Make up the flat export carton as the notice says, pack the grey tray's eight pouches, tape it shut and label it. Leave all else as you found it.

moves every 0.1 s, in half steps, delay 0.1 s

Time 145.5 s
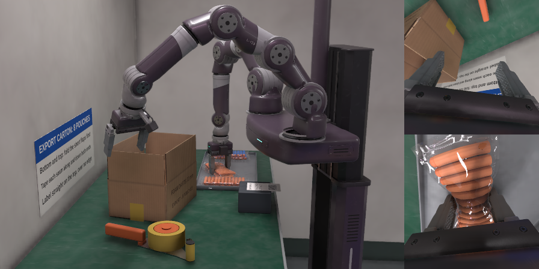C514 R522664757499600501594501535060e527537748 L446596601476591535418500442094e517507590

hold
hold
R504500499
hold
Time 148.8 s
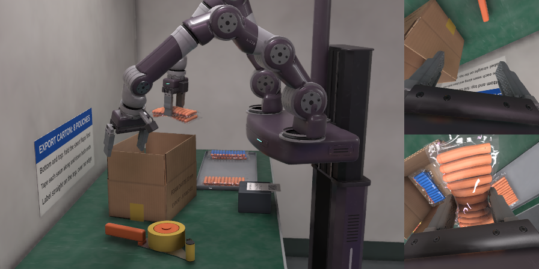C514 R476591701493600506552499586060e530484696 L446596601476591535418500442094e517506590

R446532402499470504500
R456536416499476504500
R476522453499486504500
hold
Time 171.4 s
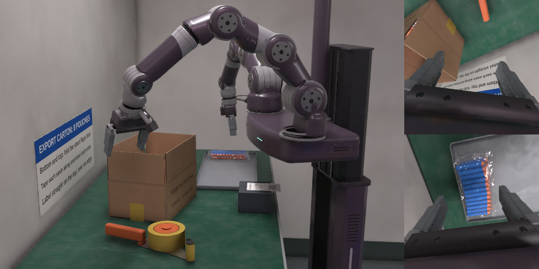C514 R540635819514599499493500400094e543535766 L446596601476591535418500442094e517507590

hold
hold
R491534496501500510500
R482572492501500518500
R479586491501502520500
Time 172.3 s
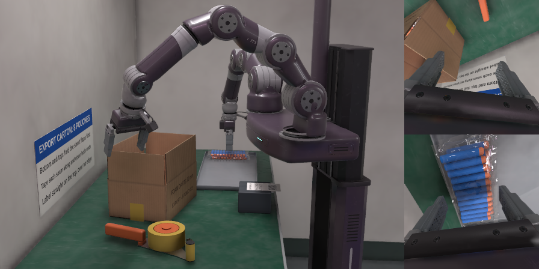C514 R535654818501600499492500400094e544547769 L446596601476591535418500442094e517507590

R500524494
R501512489
R500502485
R500498484
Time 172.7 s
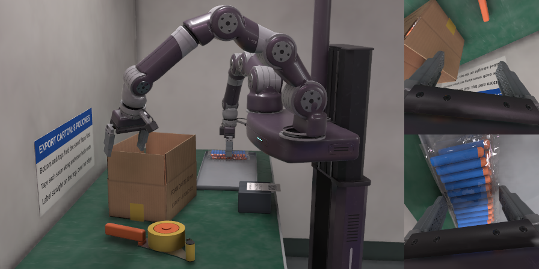C514 R535660816500600500492500400094e544551770 L446596601476591535418500442094e517507590

R500498484
R501504487
R500512494
R501520498
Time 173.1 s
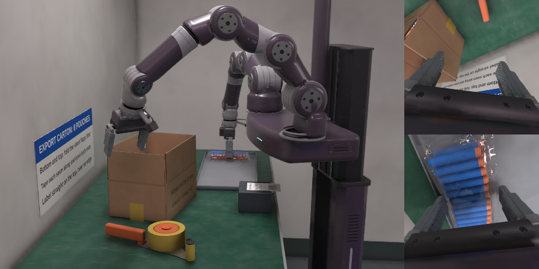C514 R535660814500600500492500400094e543549770 L446596601476591535418500442094e517507590

R501520498
R501512498
hold
hold
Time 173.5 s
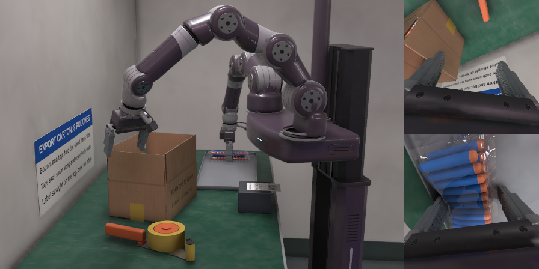C514 R535664813500600500492500400094e543553770 L446596601476591535418500442094e517507590

R501500498500500500466
hold
hold
R503498497498500500500
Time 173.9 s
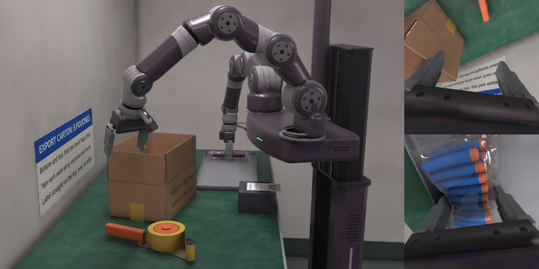C514 R535664814500600501492501400065e543553770 L446596601476591535418500442094e517507590

hold
hold
hold
hold
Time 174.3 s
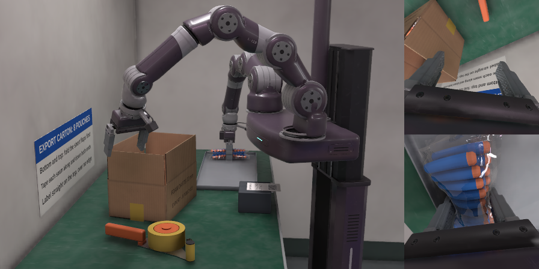C514 R535664813500600500492500400061e543553770 L446596601476591535418500442094e517507590

hold
hold
hold
R500478498
R500452498
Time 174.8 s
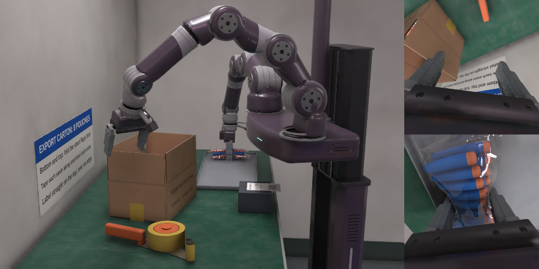C514 R535664813500600500492500400061e543553770 L446596601476591535418500442094e517507590

R502426500
R499414494500496500500
R483412475500484500500
R465416453500468498500
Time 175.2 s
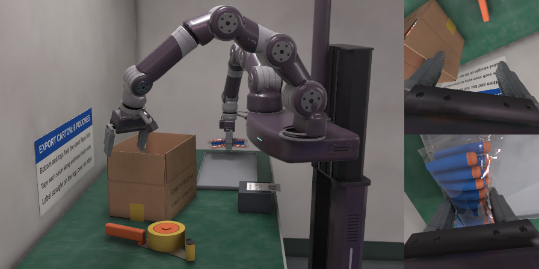C514 R534649813500600500494500400060e544541768 L446596601476591535418500442094e517507590

R448426435500454498500
R437438421500444498500
R432444412499440496500
R434446409499440496500
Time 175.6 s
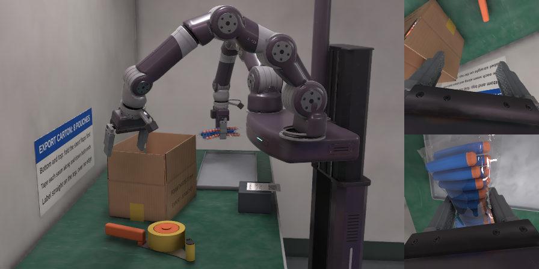C514 R523635799501600501527501404060e537524759 L446597601476591535418500442094e517507590

R436446409498440499500
R438446408498440499500
R441446406500440498500
R443446405500440500500
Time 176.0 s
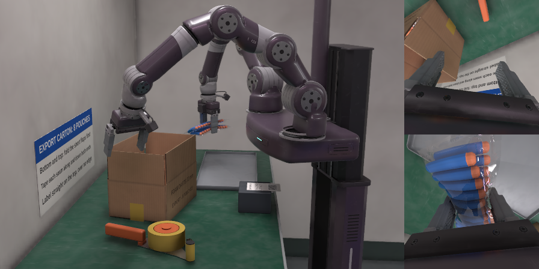C514 R510624780503600502565500424060e529511746 L446596601476591535418500442094e517507590

R443444405500440500500
R443446403500440500500
R446446402500440500500
R448446400500440500500
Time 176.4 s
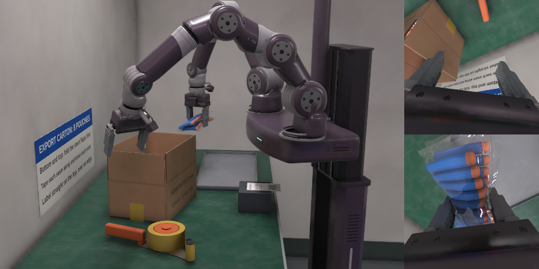C514 R498613761502600505590500457060e525500731 L446597601476591535418500442094e517507590

R450444399500438500500
R452446399500438500500
R453448396500438500500
R453452394500438500500
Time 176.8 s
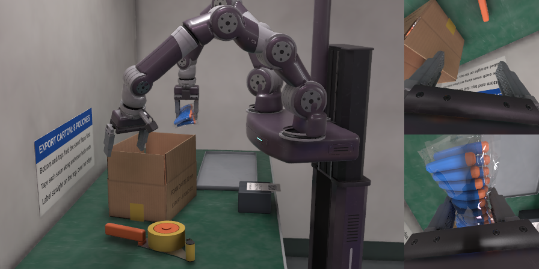C514 R487602741500600507600500500060e525492715 L446597601476591535418500442094e517507590

R454462392500436500500
R455474388500434500500
R456486383500430502500
R458494383500430502500
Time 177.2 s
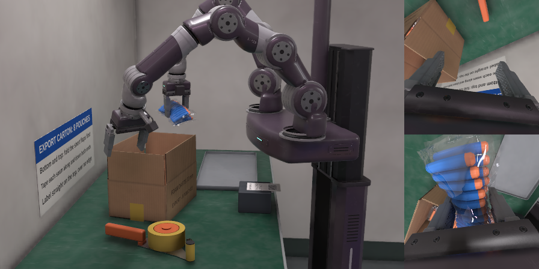C514 R478596719497600508590499544060e526489703 L446596601476591535418500442094e517507590

R460500382499430502500
R461506380499428502500
R463508377499428502500
R469508386499432502500
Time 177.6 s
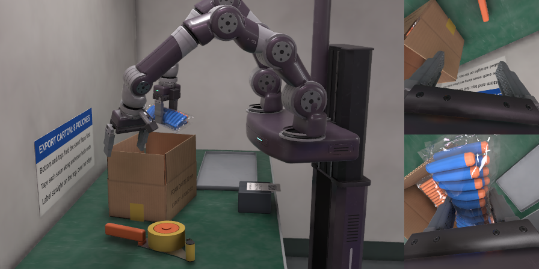C514 R469596695493600507557499582060e523489693 L446596601476591535418500442094e517507590

R479504427499456502500
R493502471499482502500
hold
hold
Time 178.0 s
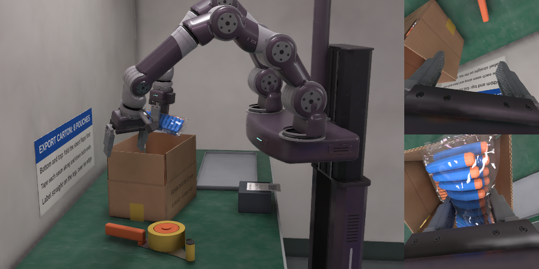C514 R466598682491599505534499594060e520491687 L446597600476591535418501442094e517507590

R502498500498500500500
hold
R502510500
R502536500
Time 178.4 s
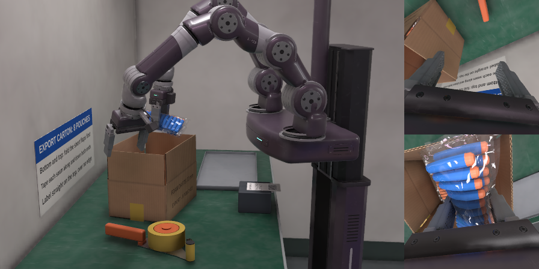C514 R466598682490599504534500594060e520491687 L446597600476591535418501442094e517507590

R502560501
R500572500
R500580500
R502592500
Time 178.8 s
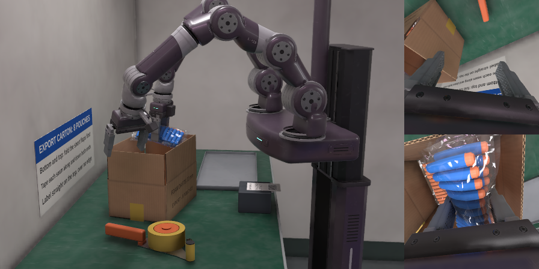C514 R465610682491600504534500594060e513496686 L446597601476591535418500442094e517507590

R502602501
R502604501
R502602500
R502602500
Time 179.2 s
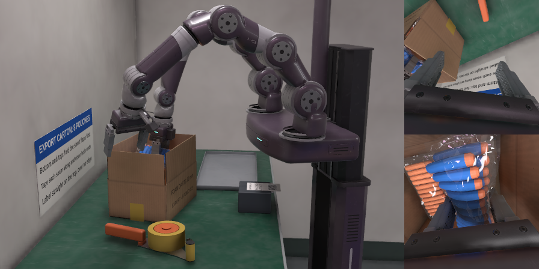C514 R465632683491600504534500594060e501509685 L446597601476591535418500442094e517507590

R502592500
R502572500
R502554500
R502544500
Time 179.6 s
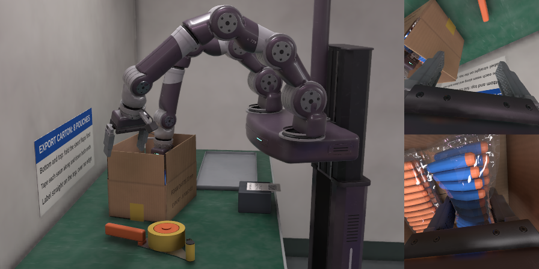C514 R466650682491600504534500594060e493525683 L446597601476591535418500442094e517506590

R502532501500500502534
R502516501
R500502500
R500498500500500500500
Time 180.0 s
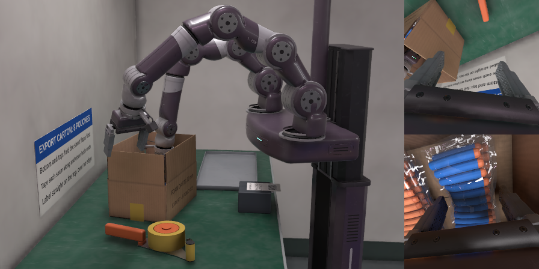C514 R466655683490599504534500594094e493532683 L446597601476591535418500442094e517506590

R502498500
hold
hold
hold
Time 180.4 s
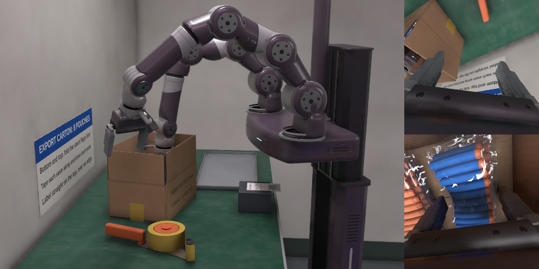C514 R466655682491599504534500594094e492532683 L446597601476591535418501442094e517507590

hold
hold
R502498500
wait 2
R502498500
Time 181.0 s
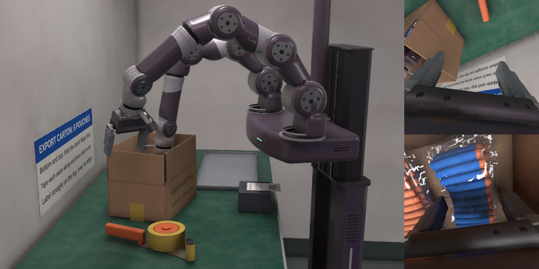C514 R466655682491599504534500594094e492532683 L446597601476591535418500442094e517507590

R502490500
R502464500
R502434500
R502410500
R502396501
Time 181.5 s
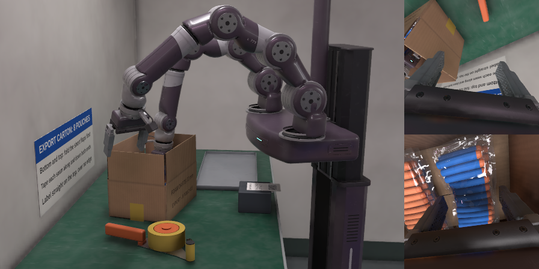C514 R465648682490599504534500594094e494525683 L446597601476591535418501442094e517507590

R502386501
R502382500
R502378500
R502378500
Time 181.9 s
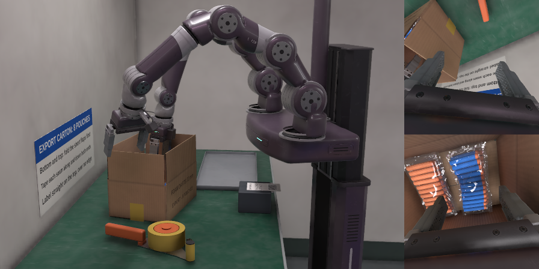C514 R465626682490599504534500594094e503507685 L446597601476591535418501442094e517507590

R502378501
R502390500
R504432499
R502474500
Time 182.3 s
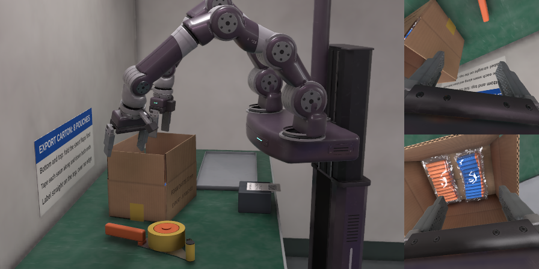C514 R466602682490599504534500594094e517493687 L446596601476591535418501442094e517507590

hold
hold
L502478500
R504498501 L504462499
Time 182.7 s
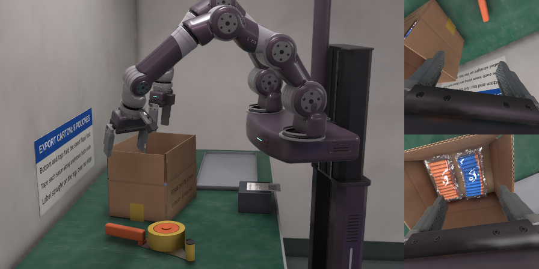C514 R465599682491599504534500594094e519491687 L446597600476591535418501442094e517507590

L504468501
hold
hold
hold
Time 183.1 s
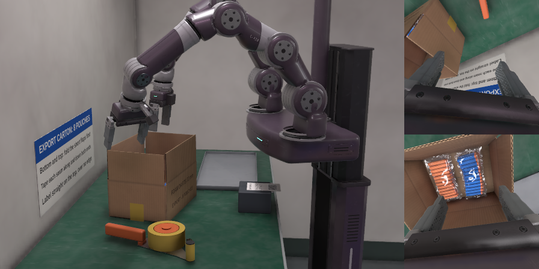C514 R466598682491599504534500594094e519491687 L446591601476591535418500442094e519504591

hold
L502498500
hold
L501498498
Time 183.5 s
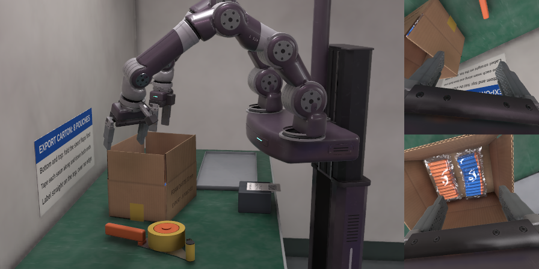C514 R466599682491599504534500594094e519491687 L446592601476591535418501442094e519504590

hold
L502498500
hold
hold
B500502493
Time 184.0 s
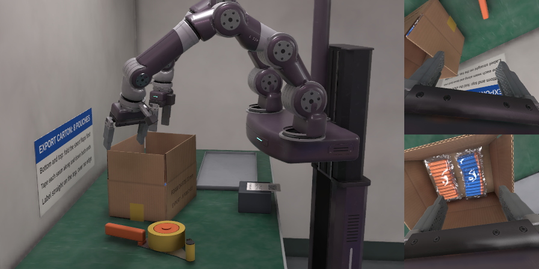C514 R466599682491599504534500594094e519491687 L446592600476591535418501442094e519504590

B500506481
B501510466
B502514453
B502518441
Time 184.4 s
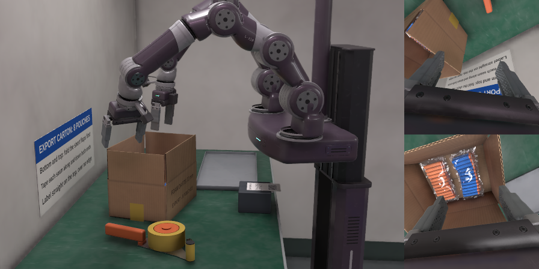C514 R468599687491599504540500592094e521491688 L443591607478591536415500448094e516504591

B502520432
B502522426
B503523424
B503523423
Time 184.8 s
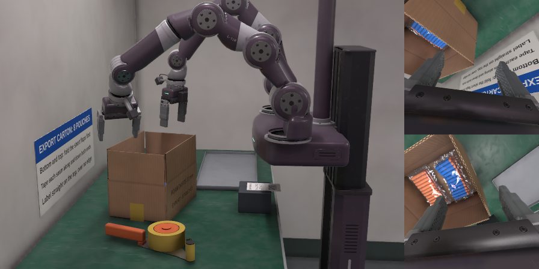C514 R478599700492599506558500582094e530491691 L438591626486591540406501466094e506504597

B503522426
B502520431
B502518439
B502515450
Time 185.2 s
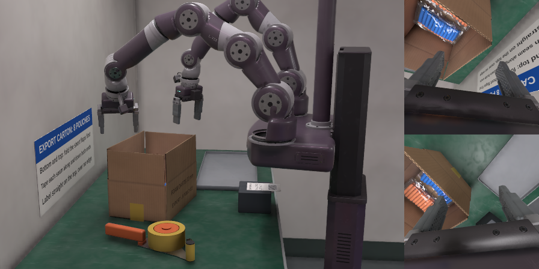C514 R491599711493599508573500568094e540491691 L436592647495591542401501486094e497505604

B501511463
B500507477
B500503490
hold
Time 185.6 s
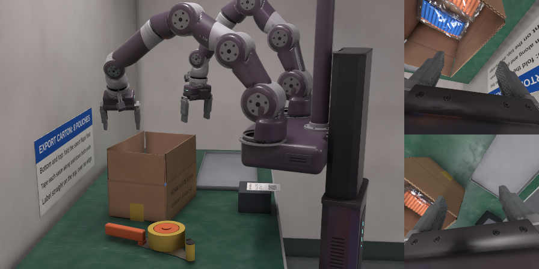C514 R498599715494599508580500561094e545491691 L436592657499591542400501496094e493504609

hold
R501498499500506500500 L503500497500500500483
R492498488497536503500 L508506480501506499500
R484500477495568506500 L513512460501512496467
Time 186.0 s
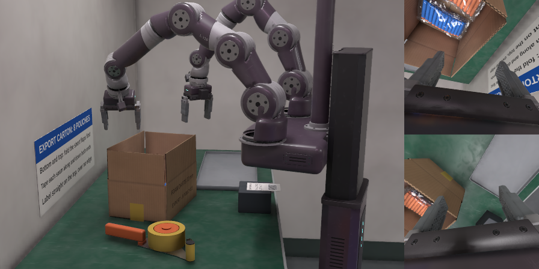C514 R498599715494600508582500557094e545491691 L437592657499591542400501496080e492504609

R479500470492584506500 L515516449503514494500
R478500471492588506500 L518518448504514493483
R479500472492588506500 L517518450504514496500
R481500474493588504500 L518518451504514496484
